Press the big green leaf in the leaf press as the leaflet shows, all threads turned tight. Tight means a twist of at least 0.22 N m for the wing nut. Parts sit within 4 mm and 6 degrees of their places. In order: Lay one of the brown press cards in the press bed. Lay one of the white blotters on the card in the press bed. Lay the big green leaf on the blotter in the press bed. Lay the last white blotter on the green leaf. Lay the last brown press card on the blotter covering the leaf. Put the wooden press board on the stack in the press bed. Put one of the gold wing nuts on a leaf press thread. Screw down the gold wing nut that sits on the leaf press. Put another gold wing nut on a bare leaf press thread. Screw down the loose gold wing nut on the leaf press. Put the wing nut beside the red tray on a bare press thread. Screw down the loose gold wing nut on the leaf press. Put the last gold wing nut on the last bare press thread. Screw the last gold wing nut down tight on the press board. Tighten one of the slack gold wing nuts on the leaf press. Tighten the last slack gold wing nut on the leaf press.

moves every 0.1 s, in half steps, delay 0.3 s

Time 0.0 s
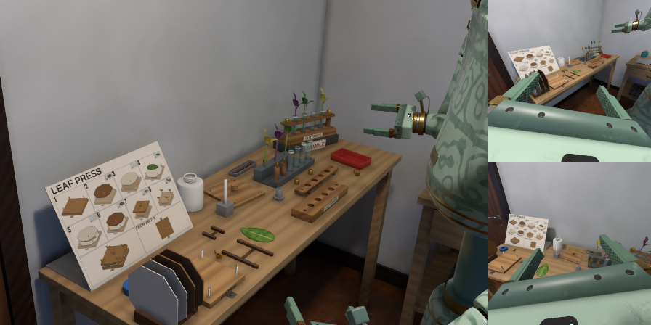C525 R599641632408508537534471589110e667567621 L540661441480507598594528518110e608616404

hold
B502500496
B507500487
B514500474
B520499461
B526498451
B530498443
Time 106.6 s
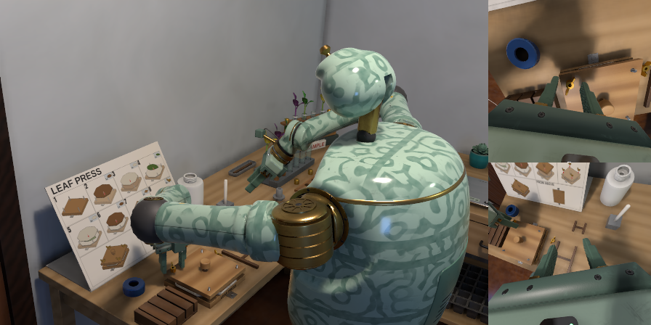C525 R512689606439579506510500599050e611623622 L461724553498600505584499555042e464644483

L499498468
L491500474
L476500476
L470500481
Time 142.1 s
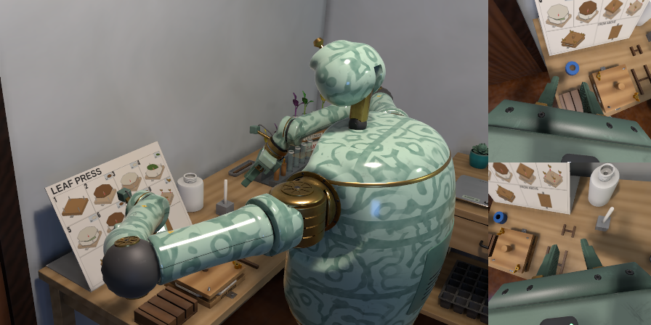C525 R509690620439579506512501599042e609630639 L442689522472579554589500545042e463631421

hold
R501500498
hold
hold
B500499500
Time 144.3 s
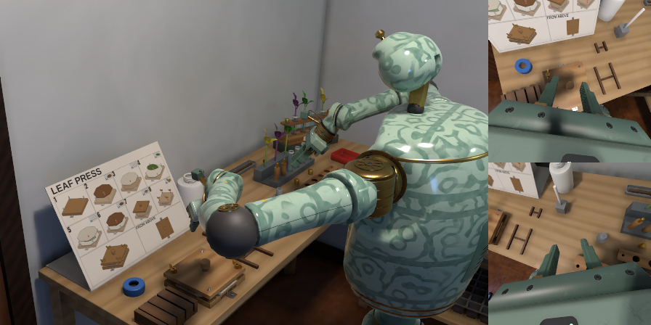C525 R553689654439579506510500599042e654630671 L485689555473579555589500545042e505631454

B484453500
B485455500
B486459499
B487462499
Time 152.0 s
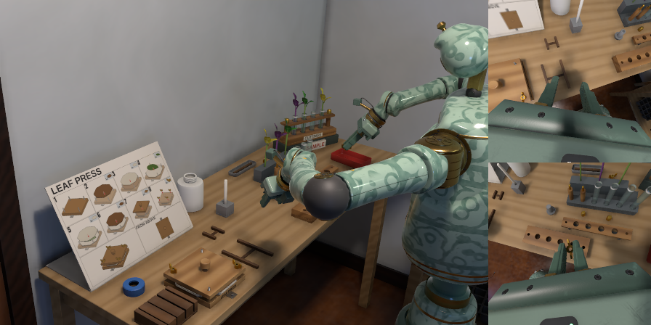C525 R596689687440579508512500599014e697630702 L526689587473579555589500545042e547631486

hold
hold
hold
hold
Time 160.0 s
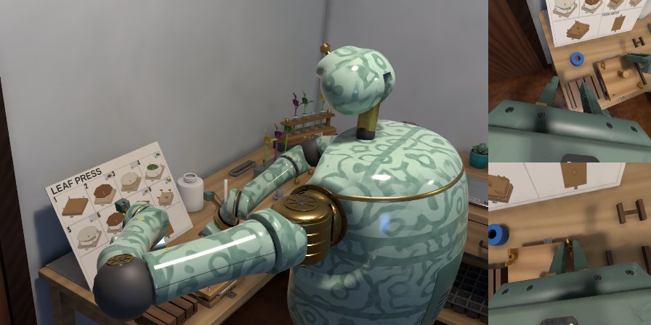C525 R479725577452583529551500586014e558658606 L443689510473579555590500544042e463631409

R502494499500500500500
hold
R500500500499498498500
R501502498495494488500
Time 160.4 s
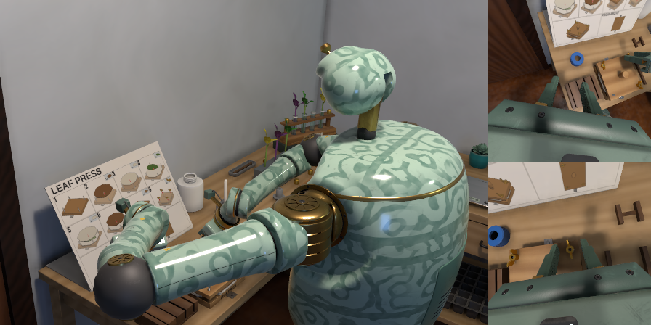C525 R479724577451582530552500586042e558657606 L444689510473579555590500544042e463631409

R502504499491488479500
R502506499487482467500
R502508499482478455500
R503506497479474450500
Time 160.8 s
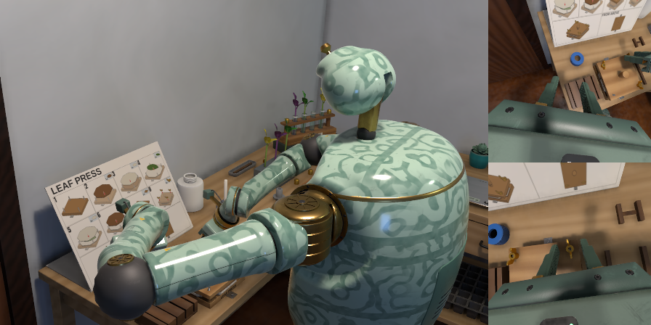C525 R479724577456586526549499587042e557655606 L443689510473579555590500544042e463631409

R504504495480474453500
R504502495482478460500
R502502499486484469500
R493500510492492483500
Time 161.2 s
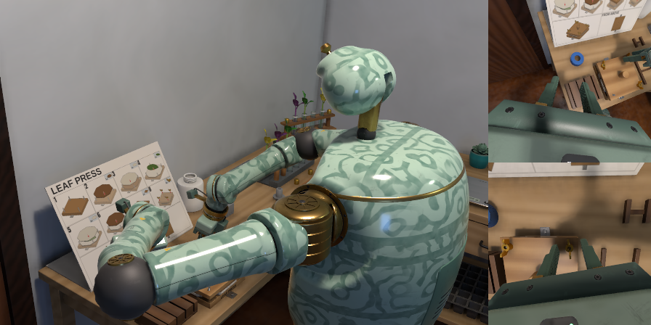C525 R479726577482598509533497595042e550651603 L443689510473579555590500544042e463631409

R483500522
R483500524
R487500523
R498498529
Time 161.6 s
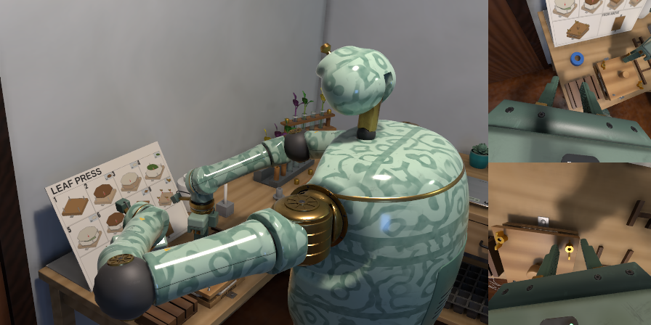C525 R478726578500600500523500597042e544651597 L443689510473579555590500544042e463631409

R507498535
R514500531
R523500521
R541500503
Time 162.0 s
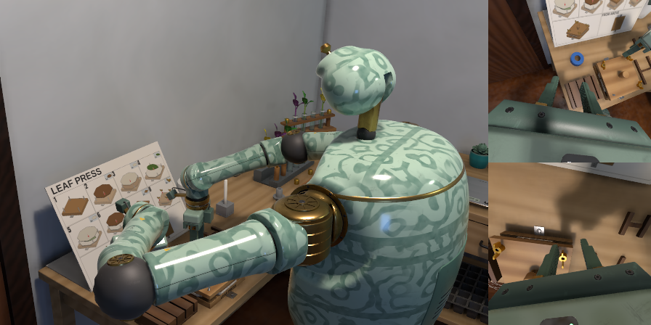C525 R476726583500600499523500597043e545651597 L443689510473579555590500544042e463631409

R555500491e538490540
R546498484
R525498478
R502498470
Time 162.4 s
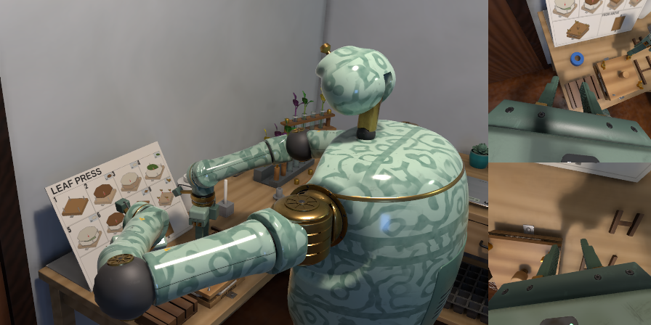C525 R482726586500600500523500597042e551650604 L443689510473579555590500544042e463631409

R494500463
R487500467
R481500478
R462498495
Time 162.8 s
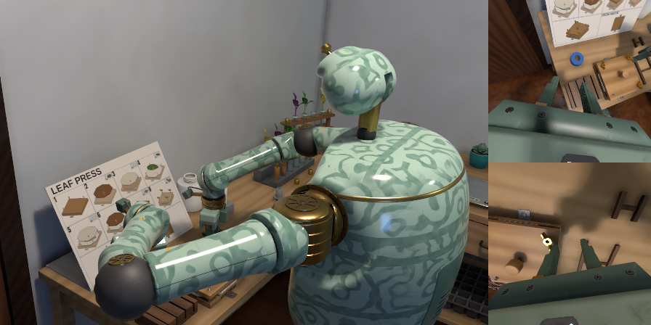C525 R486726582500600500523500597041e551650604 L443689510473579555590500544042e463631409

R447498510
R456498517
R477498521
R498498529
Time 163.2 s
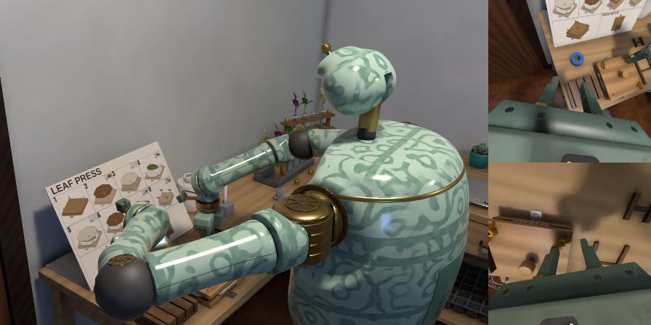C525 R481726579501600500523500597042e545651598 L444689510473579555590500544042e463631409

R508498538
R513500533
R521500521
R541500503
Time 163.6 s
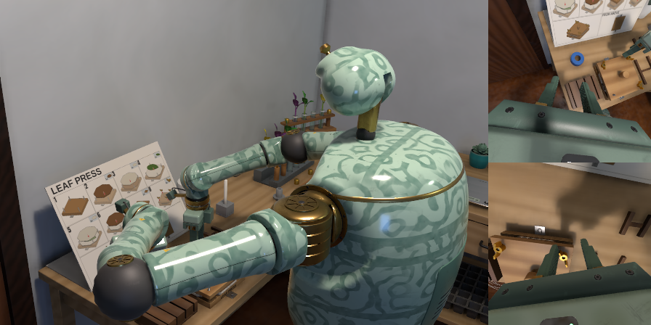C525 R476726584500600499523500597043e545651598 L443689510473579555590500544042e463631409

R555500491
R546500484
R527498479
R504498470e493494496
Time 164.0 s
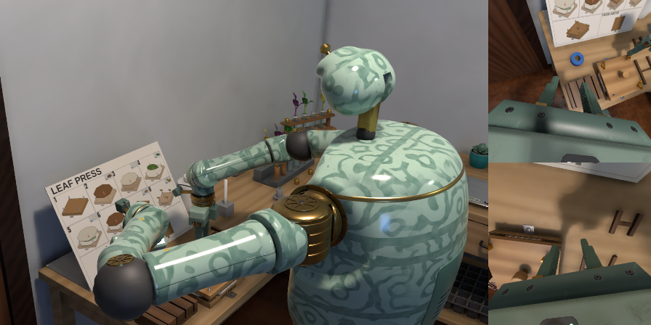C525 R482726586500600500523500597042e551651604 L443689510473579555590500544042e463631409

R492500462e483494487
R487500467
R479500477
R462498495
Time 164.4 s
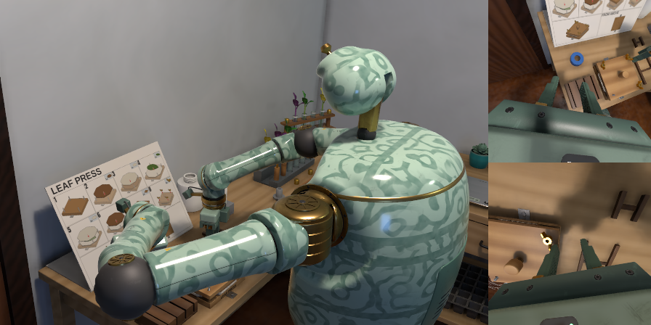C525 R486726582500600500523500597041e551650604 L443689510473579555590500544042e463631409

R448498508
R456498517
R476498520
R498498530
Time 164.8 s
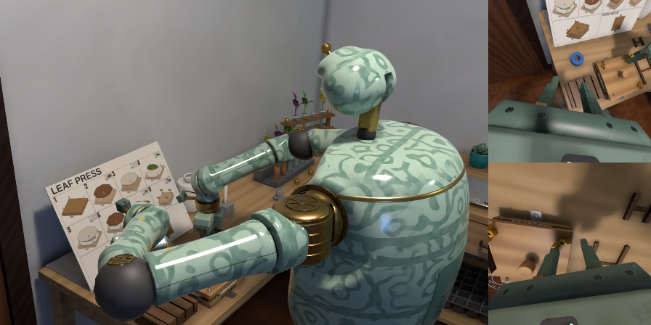C525 R481726579501600500523500597042e545651598 L444689510473579555590500544042e463631409

R508498538
R515500534
R523500521
R541500503
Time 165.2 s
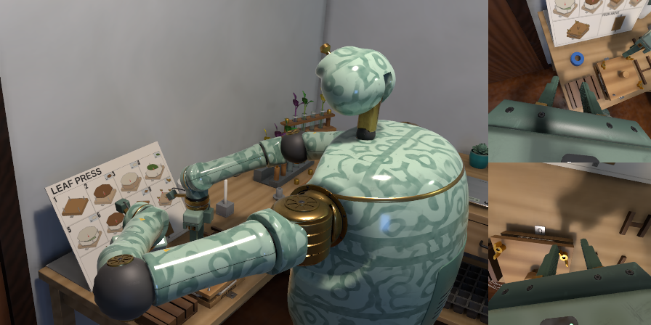C525 R476726583500600500523500597043e545651598 L443689510473579555590500544042e463631409

R555500491
R546500484
R525498478
R504498470
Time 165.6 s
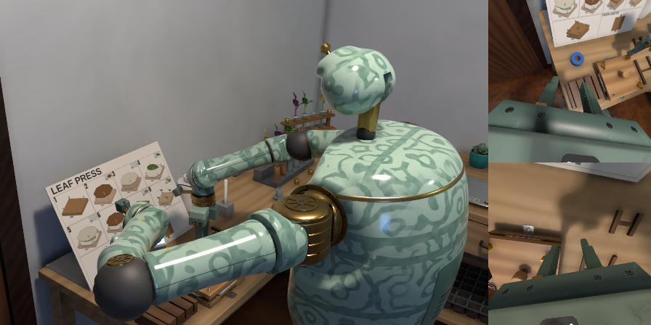C525 R482726586500600500523500597042e551651604 L443689510473579555590500544042e463631409

R492500462
R487500467
R481500478
R462498495
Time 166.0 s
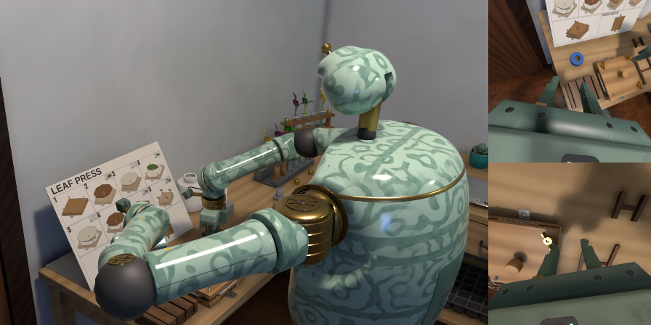C525 R486726582500600500523500597041e551651604 L443689510473579555590500544042e463631409

R448498508
R456498517
R477498521
R496498530
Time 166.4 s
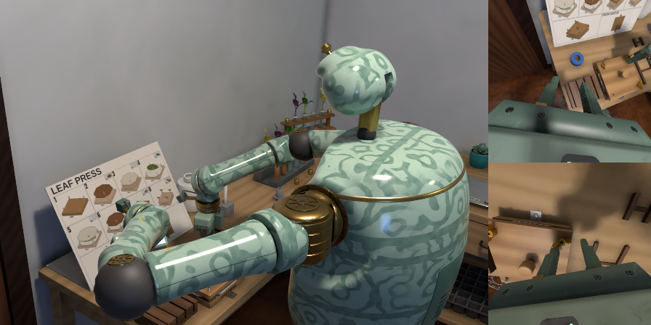C525 R481726579501600500523500597042e545651598 L444689510473579555590500544042e463631409

R508498538e511492513
R515500534
R521500523
R541500503
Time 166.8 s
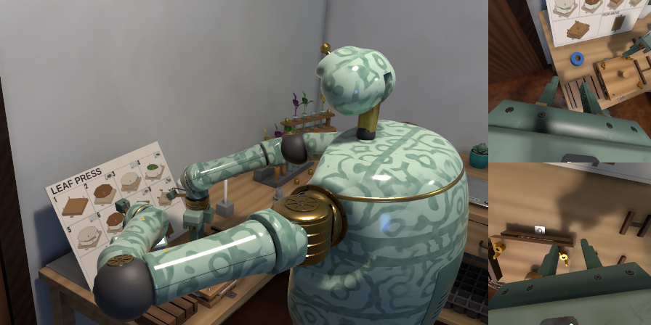C525 R476726583500600499523500597043e545651597 L443689510473579555590500544042e463631409

R555498491
R546498484
R525498478
R505500468
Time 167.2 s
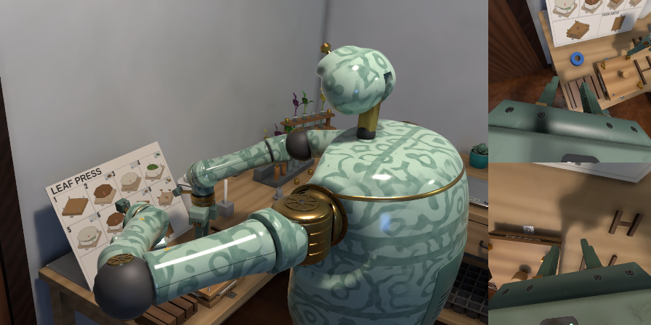C525 R482726586500600500523500597042e551650604 L443689510473579555590500544042e463631409

R494500463
R493500473
hold
hold
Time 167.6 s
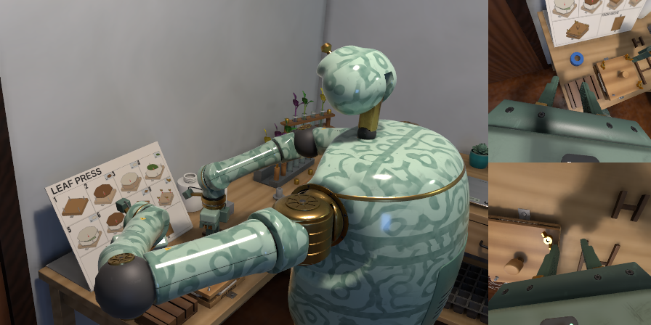C525 R486726582500600500523500597041e552650604 L443689510473579555590500544042e463631409

hold
hold
hold
R493498494
R482498491
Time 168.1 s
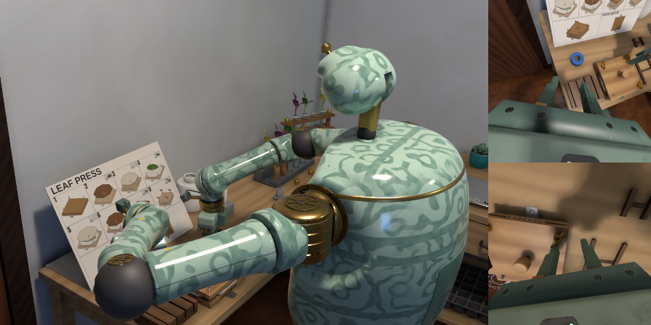C525 R486726579500600500523500597042e551650604 L443689510473579555590500544042e463631409

R461500497
R448500508
R458498515
R476498518
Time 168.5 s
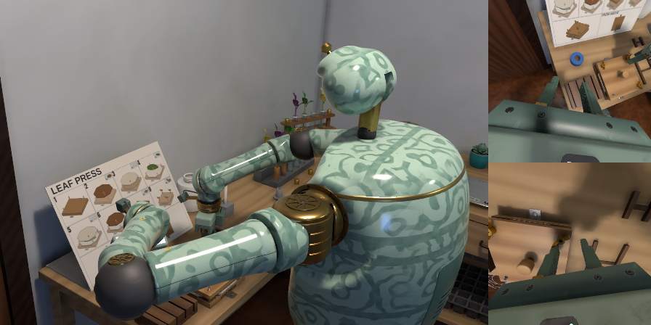C525 R482726578501600500523500597042e547651600 L444689510473579555590500544042e463631409

hold
hold
R501500502
hold
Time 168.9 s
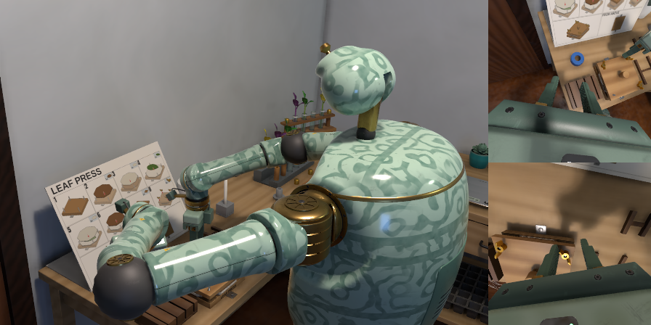C525 R476726581501600500523500597042e544651596 L443689510473579555590500544042e463631409

R501496502
R501484502
R503466505501500502500
R514446510502498507500e524464540
R529434521502496513500
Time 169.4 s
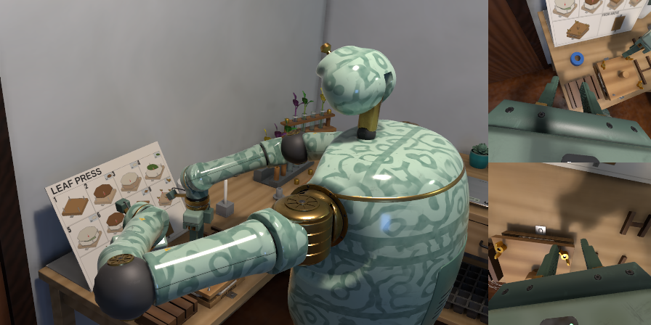C525 R476725581500600500523500597042e544651597 L443689510473579555590500544042e463631409

R550434535504496524500
R565438548505494533500
R572446547505494535500
R572448547505494535500
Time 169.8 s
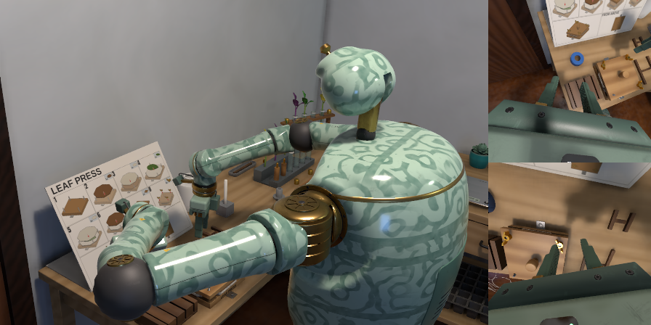C525 R483711587486599503521500598042e554643609 L443689510473579555590500544042e463631409

R571448549507494535500
R574446552507492535500
R575446551507492535500
R572448547507494535500
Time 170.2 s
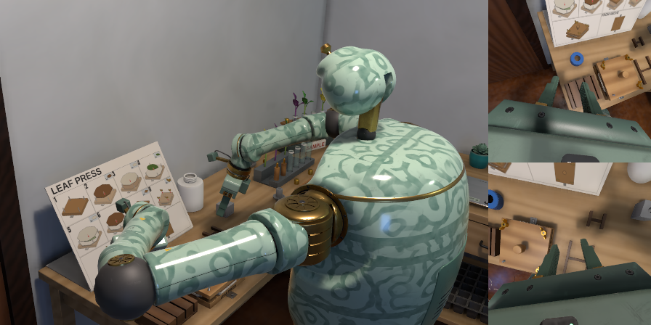C525 R496701597463593505516501599042e582640623 L443689510473579555590500544042e463631409

R555460534505496526500
R535474523501496517500
R515486513
hold
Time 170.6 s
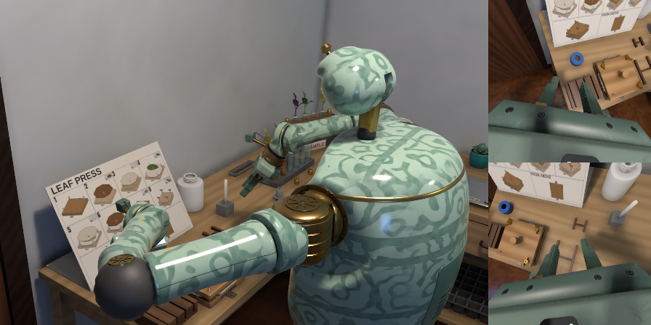C525 R511691606442581507512500599042e611637624 L444689510473579555590500544042e463631409

R500500500500500500500
hold
hold
hold
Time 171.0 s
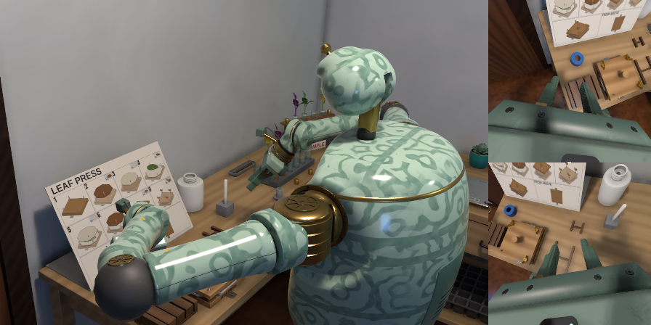C525 R512689608439579506511500599042e615637624 L443689510473579555590500544042e463631409

B500497503
B499493507
B498487512
B497482517
B496476522
B496471526
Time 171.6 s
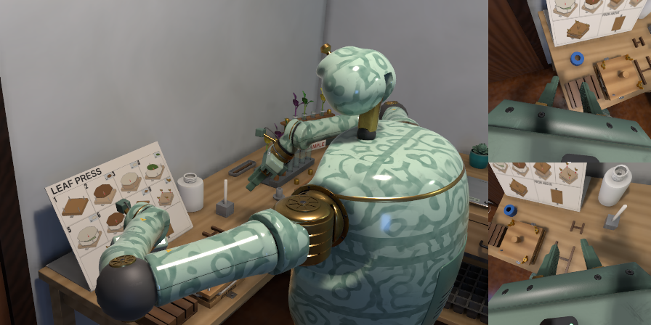C525 R512689608439579506510500600042e615637626 L444689510473579555589500545042e466631409

B495467530
B495463534
B495459539
B494456541
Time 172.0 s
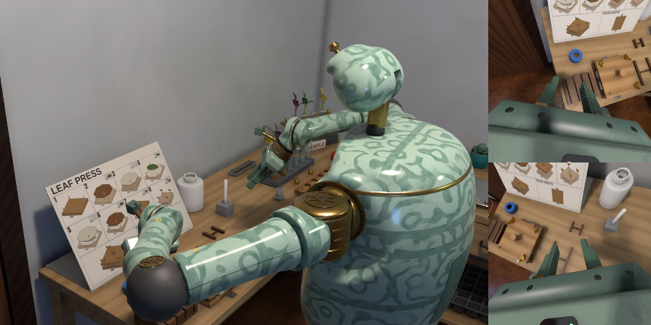C525 R512689612439579501503500600042e612637638 L451689509469579553586500551042e481631410

B494452544
B494449547
B494447549
R501500502 B493447550
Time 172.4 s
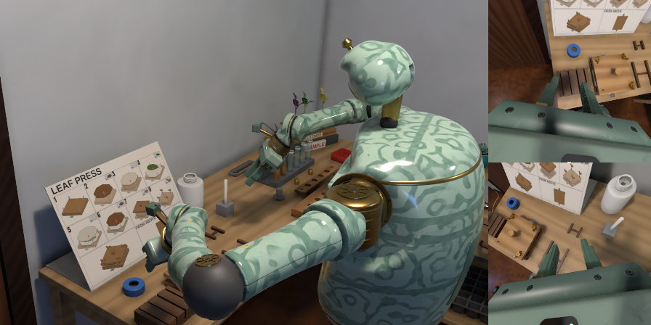C525 R510689617439579494491500600042e607637655 L462689508463579549579500561042e504631413

B493445552
B493443552
B493444551
B493444552
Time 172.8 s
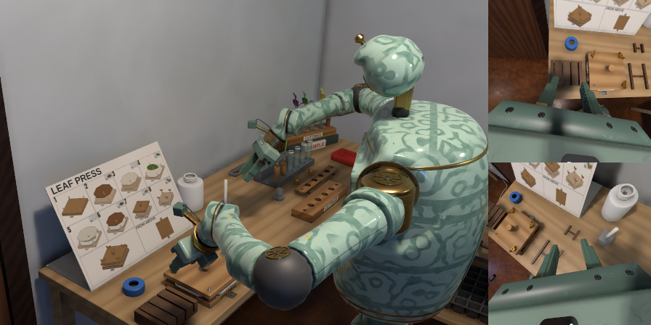C525 R507689623441579485476500597042e597637676 L475689508456579543570500572042e532631421

B494446550
B494447549
B494449547
B494452545
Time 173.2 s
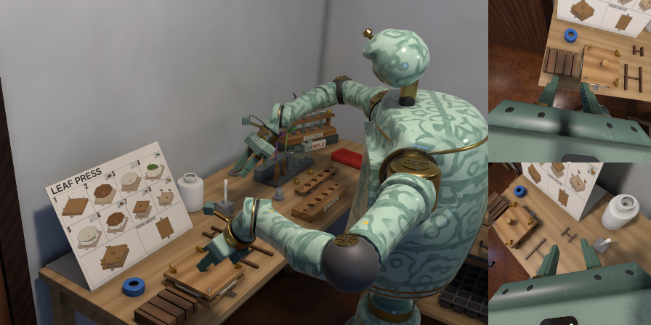C525 R503689630444579476462500592042e584637695 L489689511450579535558500582042e558631433

B494455542
B494459539
B495462535
B496467530
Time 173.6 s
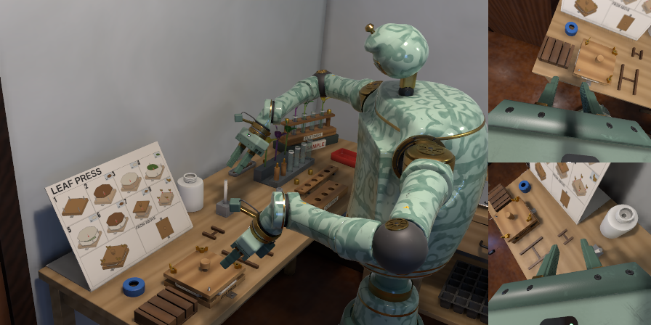C525 R498689635447579469449500586042e569637711 L501689515446579528546500589042e580631448

B496471527
B496476523
B497481517
B498486512
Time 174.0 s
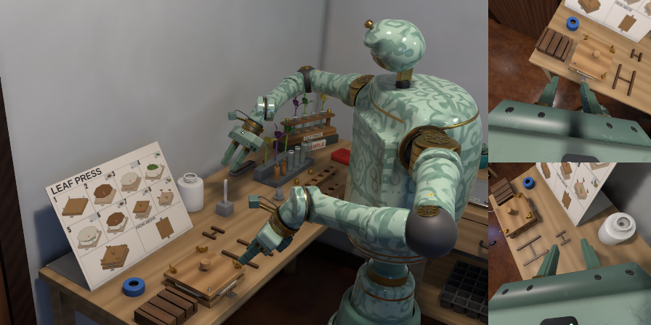C525 R494689638451579464441500581042e558637720 L510689520443579522537500593042e594631459

B499492508
hold
hold
hold
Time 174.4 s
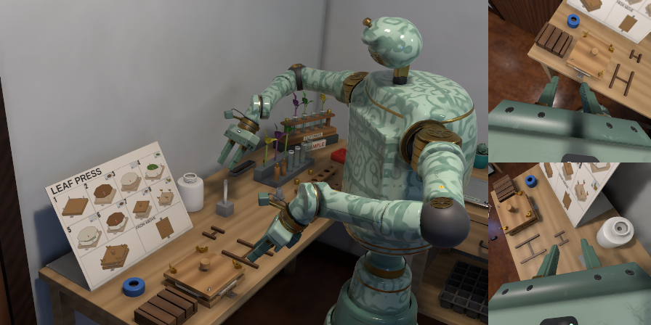C525 R493689640453579461437500578042e553637724 L513689522442579519532500595042e599631465

hold
hold
hold
hold
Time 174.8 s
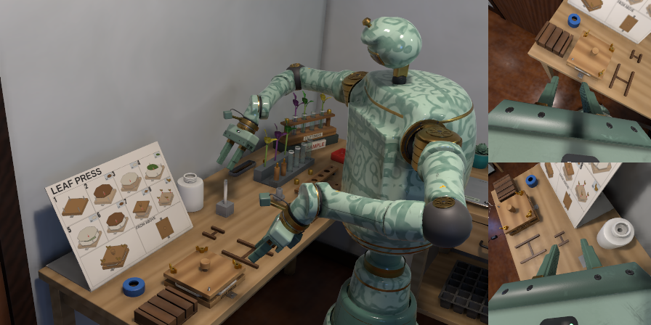C525 R493689639453579461437500578042e553637724 L514689521442579519532500595042e599631464

R501484504499508498492
R501468511497516495500
R503450518496528493500
R507440527496536491500
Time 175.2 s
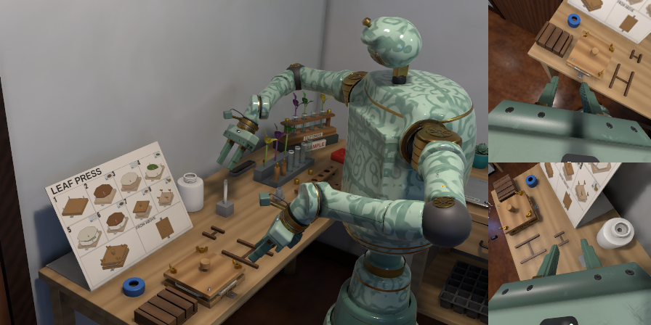C525 R493687640452580462440502580034e553636724 L514689522442579519532500595042e599631465

R512446547494544490500
R514462566493548488500
R519482580493548488500
R522496590496548486500
